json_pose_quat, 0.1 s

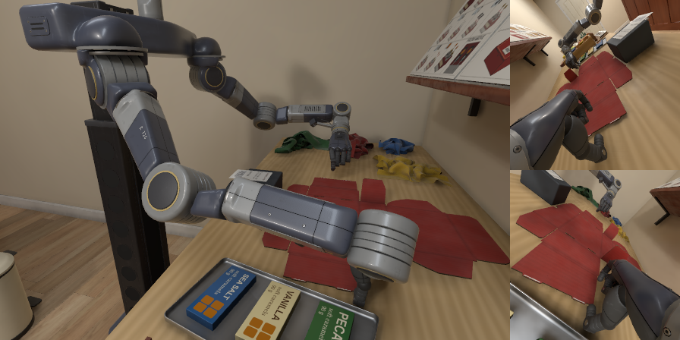R 590 -255 3, 2 19 -98, 12 98 19, 31, tips 16 15 107, 16 79 108, 6 44 74, -10 40 66, -22 39 60. L 521 264 34, 1 -21 -98, -1 98 -21, 30, tips 16 -15 107, 16 -78 108, 6 -44 75, -10 -40 66, -21 -39 60. Base. Camera 525 -714 378, -27 90 -34, 96 28 -1
{"right": {"position": [0.590, -0.255, 0.003], "rotation": [0.006, 0.059, 0.994, 0.095], "gripper": 0.031, "thumb": [0.016, 0.015, 0.107], "index": [0.016, 0.079, 0.108], "middle": [0.006, 0.044, 0.074], "ring": [-0.010, 0.040, 0.066], "little": [-0.022, 0.039, 0.060]}, "left": {"position": [0.521, 0.264, 0.034], "rotation": [0.004, -0.007, 0.995, -0.104], "gripper": 0.030, "thumb": [0.016, -0.015, 0.107], "index": [0.016, -0.078, 0.108], "middle": [0.006, -0.044, 0.075], "ring": [-0.010, -0.040, 0.066], "little": [-0.021, -0.039, 0.060]}, "base": [0.000, 0.000, 0.000]}

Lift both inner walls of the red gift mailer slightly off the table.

{"right": {"position": [0.591, -0.246, 0.001], "middle": [0.006, 0.044, 0.075], "little": [-0.021, 0.039, 0.060]}, "left": {"position": [0.522, 0.269, 0.031], "rotation": [0.004, -0.007, 0.995, -0.103], "middle": [0.006, -0.043, 0.075]}}
